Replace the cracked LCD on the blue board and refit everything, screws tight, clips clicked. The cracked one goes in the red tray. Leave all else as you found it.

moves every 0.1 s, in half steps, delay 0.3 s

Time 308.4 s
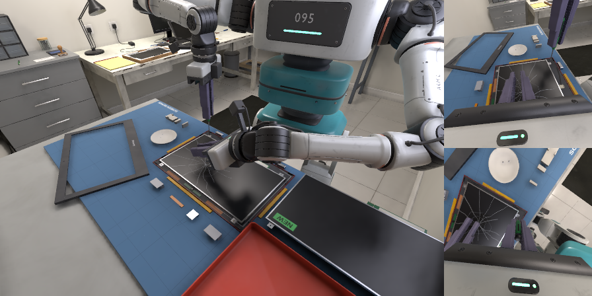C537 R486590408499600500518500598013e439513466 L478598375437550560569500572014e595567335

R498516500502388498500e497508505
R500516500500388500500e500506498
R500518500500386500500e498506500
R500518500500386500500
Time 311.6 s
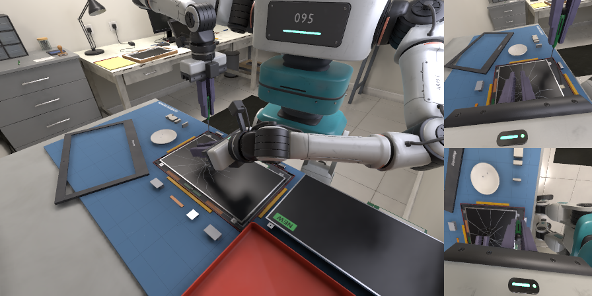C537 R485589408500600500587500550013e439510466 L478598375438550560569500572014e595567335

R500500500500610500500
R500500500500612500500e504488499
R500500500500612502500
R500500500500610502500
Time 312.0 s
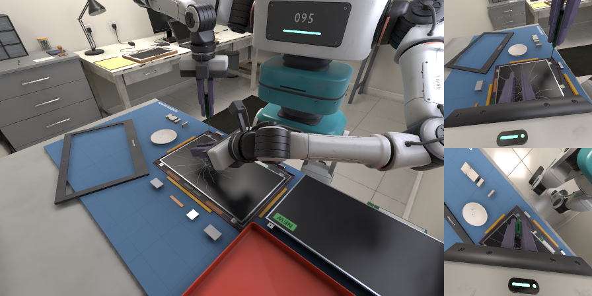C537 R485589408500600500595500469013e440509466 L478598375438550560569500572014e595567335

R500500500500610500500
R500500500500610500500e502490500
R500500500500610500500
R500500500500610500500
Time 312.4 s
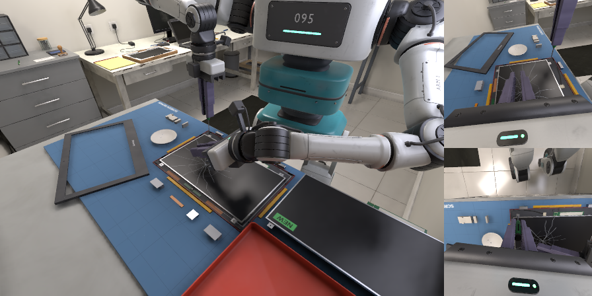C537 R486589408500600500541500409013e440507466 L478598375438550560569500572014e595568335

R500500502500604500500e504490499
R500500500500566500500
hold
hold
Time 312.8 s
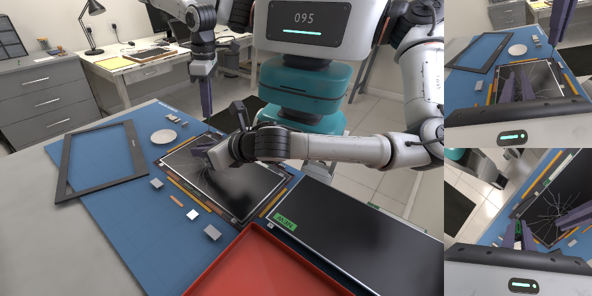C537 R485589408500600500461500408013e441505466 L478598375438550560569500572014e595568335

R500500500500500500500
hold
R500502500
R500508500
